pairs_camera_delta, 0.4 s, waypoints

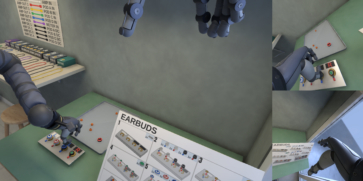R 45 -82 223, -6 87 49, 93 -13 34, 96, tips 15 -12 123, 21 106 124, 4 106 125, -13 107 122, -28 104 102. L -268 208 747, -6 87 49, -37 44 -82, 13, tips 17 -27 106, 18 -66 108, 6 -44 74, -10 -40 65, -22 -39 59. Base. Camera 618, 6 -87 -49

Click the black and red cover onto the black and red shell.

R: position x=+0 y=+0 z=+0 | L: position x=+94 y=-2 z=+56 rotation rx=-1.1 ry=+21.8 rz=+12.0 grip=-1 thumb thumb_x=+0 thumb_y=+0 thumb_z=+0 index index_x=+0 index_y=+0 index_z=+0 middle middle_x=+0 middle_y=+0 middle_z=+0 ring ring_x=+0 ring_y=+0 ring_z=+0 little little_x=+0 little_y=+0 little_z=+0 | base forward=+0 left=+0 turn_left=+0.0
